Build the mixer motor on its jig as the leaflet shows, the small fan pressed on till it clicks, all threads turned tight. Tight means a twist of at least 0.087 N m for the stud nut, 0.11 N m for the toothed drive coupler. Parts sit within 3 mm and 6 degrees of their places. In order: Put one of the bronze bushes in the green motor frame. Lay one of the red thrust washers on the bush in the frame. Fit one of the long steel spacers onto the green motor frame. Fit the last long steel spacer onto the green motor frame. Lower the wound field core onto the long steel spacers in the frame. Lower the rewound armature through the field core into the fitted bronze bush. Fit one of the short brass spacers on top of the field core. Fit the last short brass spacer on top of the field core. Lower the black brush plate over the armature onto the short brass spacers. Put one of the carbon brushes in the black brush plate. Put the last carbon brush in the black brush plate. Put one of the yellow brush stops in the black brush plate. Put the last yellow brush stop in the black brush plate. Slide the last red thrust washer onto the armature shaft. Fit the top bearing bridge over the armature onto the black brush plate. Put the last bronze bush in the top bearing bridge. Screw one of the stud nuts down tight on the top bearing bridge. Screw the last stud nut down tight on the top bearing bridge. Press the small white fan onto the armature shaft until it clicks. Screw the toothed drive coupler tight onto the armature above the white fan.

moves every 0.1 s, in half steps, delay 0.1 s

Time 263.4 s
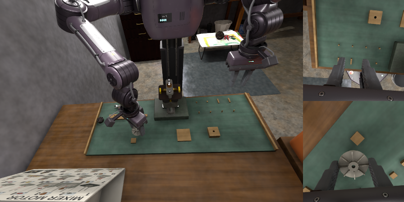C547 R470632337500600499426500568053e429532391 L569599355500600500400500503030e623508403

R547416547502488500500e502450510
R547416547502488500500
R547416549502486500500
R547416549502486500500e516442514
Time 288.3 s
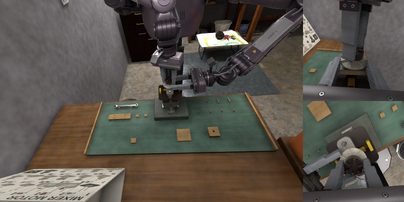C547 R507601372501600499421501561033e441503396 L510605373400508504504500600046e633552404

R498498504502606502500e500520488
R500498504502604500500
R500498504502604500500
R500498504502606500500e502512492
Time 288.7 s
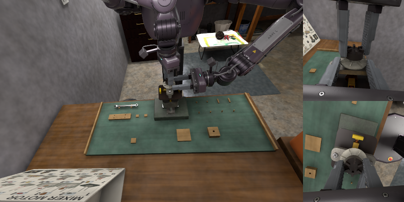C547 R507601372500600499480501598033e440506395 L510605372400508504504500600046e633552404

R500498504500606500500e508494500
R500498504500604500500
R500498504500604500500e504502498
R500498502500606500500e506496500
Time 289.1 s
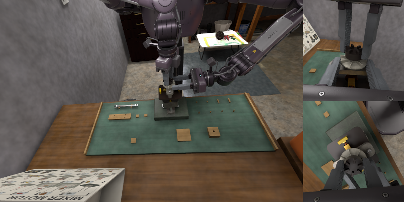C547 R507601373500600500558501582033e439508394 L510605373400509504504500600046e633552404

R500498502500600500510
R500498502500570500508e498510494
R498498502500538498500
hold
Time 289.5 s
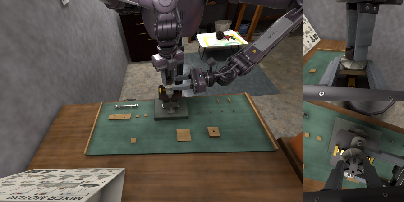C547 R507601373500600500595500530043e439509394 L510605372400508504504500600045e633552404

R498498502500504500500
R498498502
hold
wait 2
R498500502500454500500
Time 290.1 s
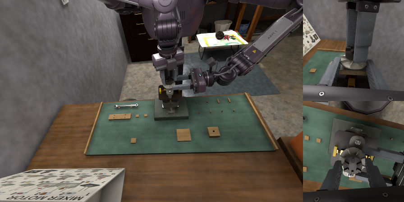C547 R507601373500600500596500528041e439509393 L510605372400508504504500600045e633552404

R498500502500410500500e510482506
R496498502498398500500
R498498504500398500500
R498498504500398500500e512478510
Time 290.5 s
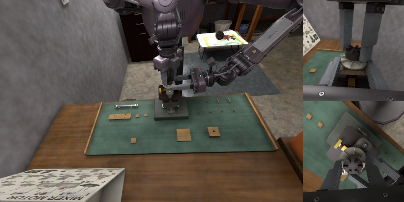C547 R507601373500600500568500574041e440506395 L510605372400508504504500600045e633552404

R498498502500398500500
R498498502500398500500
R498500502500398500500e512478510
R496500502500396500500
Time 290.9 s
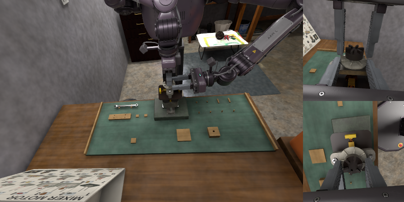C547 R507601373500600500485500599041e443500398 L510605372400508504504500600045e633552404

R498498502500398500500e514476512
R498498502500398498500
R496498504500398500500
R496498502500398500500e518476514
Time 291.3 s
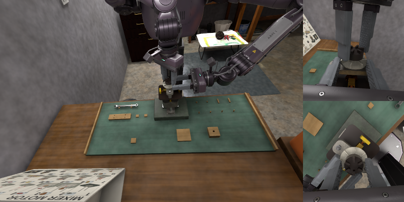C547 R507601373500600500419500558041e446495400 L510605373400508504504500600045e633552404

R498498502500398500500
R498498502500396500500
R498500502500396498500e518480516
R498498502500398498500
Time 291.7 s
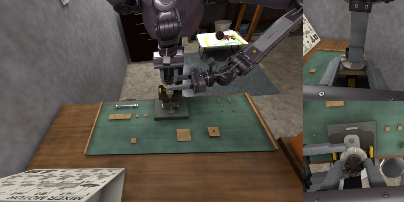C547 R507601373499600500400499492041e449491403 L510605373400508504504500600045e633552404

R496498504500398500500
R496500504500398500500
R498498502500398500500
R498498502500398500500e512494504
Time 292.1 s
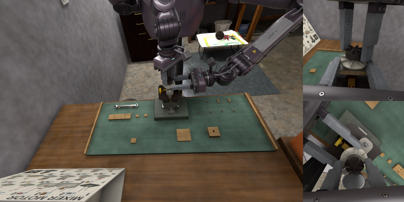C547 R507601373500600500436500423041e453486407 L510605373400508504504500600045e633552404

R498498502500398500500e502502496
R498500502500398498500
R498500502500398498500e500504496
R498498502500398500500
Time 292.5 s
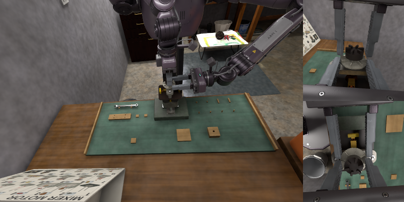C547 R507601373500600500510500400041e455485408 L510605372400508504504500600045e633552404

R498498502500402500487e502504496
R498498502500430500500
R498498502500464500500
R498498502500486500500
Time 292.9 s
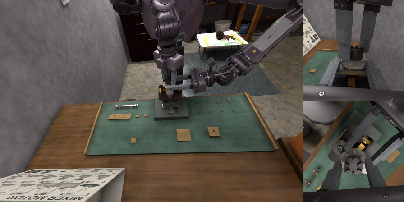C547 R507601373500600500571500429041e454485408 L510605373400508504504500600045e633552404

hold
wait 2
R498500502500500500494
hold
hold
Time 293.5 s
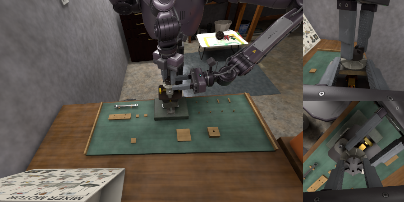C547 R507601373500600500575500434033e455485408 L510605372400508503503500600045e633552404

hold
R498500502500544500500
R498500502500588500500
R498500502500602500500
R498500502500604500500
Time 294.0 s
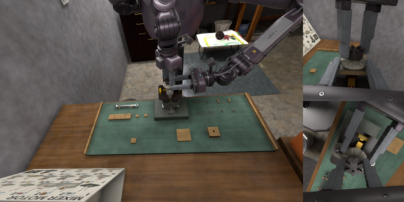C547 R507601373500600500540500408033e453487406 L510605372400508503504500600045e633552404

R498500504498604500500
R498500504498602500500
R498500504500602500500
R498498504500602500500e490522484
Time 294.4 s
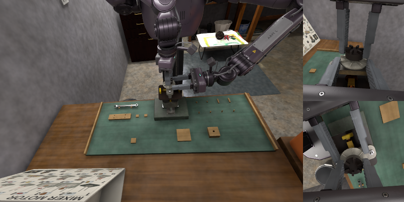C547 R507601373500600500462500408033e448493402 L510604373400508504504500600045e633552404

R498498504500602500500
R498498504500602500500
R498498504500604502500e494522486
R498498504500604502500
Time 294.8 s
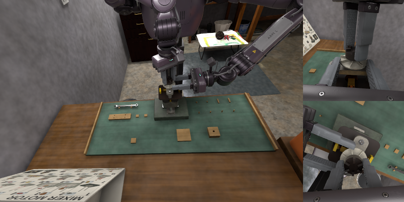C547 R507601373501600500407501463033e444498399 L510604373400508504504500600046e633552404

R498498504500602502500
R498498504500602502500e498520488
R498498504500604502500
R498498504500602502500
